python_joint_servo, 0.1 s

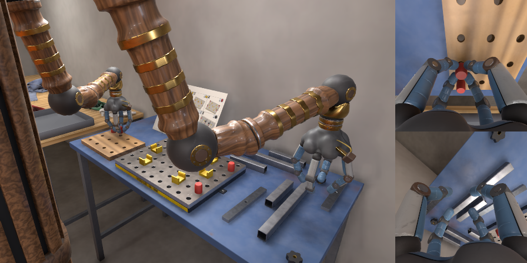R joints 36 13 -11 94 3 -108 -114, 574 -487 1005, 0 0 -100, 0 100 0, 59, tips 0 -40 179, 39 0 179, 0 40 179, -40 0 179. L joints -5 9 42 90 -6 -96 8, 523 503 913, 0 0 -100, -71 -71 0, 23, tips 0 22 178, 21 0 179, 0 -21 179, -21 0 179. Torso joints 652. Base. Camera -163 -663 1454, 69 61 -39, 67 -74 1
right.servo_j([0.623, 0.235, -0.190, 1.649, 0.048, -1.878, -1.995])
right.gripper.move(0.059)
right.move_thumb(0.000, -0.040, 0.179)
right.move_index(0.039, 0.000, 0.179)
right.move_middle(0.000, 0.040, 0.179)
right.move_ring(-0.040, 0.000, 0.179)
left.servo_j([-0.096, 0.157, 0.730, 1.564, -0.101, -1.675, 0.147])
left.gripper.move(0.023)
left.move_thumb(0.000, 0.022, 0.178)
left.move_index(0.021, 0.000, 0.179)
left.move_middle(0.000, -0.021, 0.179)
left.move_ring(-0.021, 0.000, 0.179)
torso.move(0.652)
base.move(0.000, 0.000, 0.000)

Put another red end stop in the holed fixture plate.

right.gripper.move(0.060)
right.move_index(0.040, 0.000, 0.179)
left.servo_j([-0.130, 0.119, 0.716, 1.646, -0.075, -1.732, 0.191])
left.gripper.move(0.009)
left.move_thumb(0.000, 0.015, 0.175)
left.move_index(0.010, 0.000, 0.173)
left.move_middle(0.000, -0.009, 0.173)
left.move_ring(-0.010, 0.000, 0.173)
